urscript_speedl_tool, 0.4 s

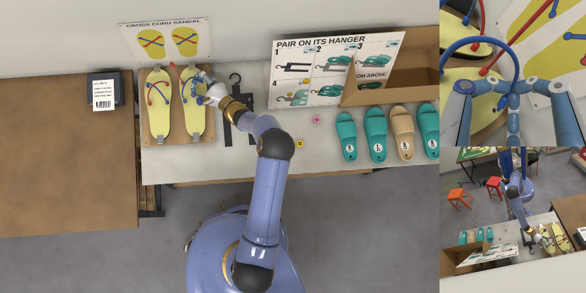R -92 1316 489, -67 23 70, 63 -32 71, 5, tips 0 -12 133, 9 5 133, -7 6 131. Base. Camera 2160, -1 98 18, 100 1 0

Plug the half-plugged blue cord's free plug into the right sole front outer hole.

speedl(in_tool([0.000, -0.001, 0.002, 0.00, 0.02, 0.03]), a=5)
rq_move(255)
set_thumb([0.000, -0.007, 0.005])
set_index([0.008, 0.003, 0.005])
set_middle([-0.008, 0.005, 0.005])
set_base([0.000, 0.000, 0.000])
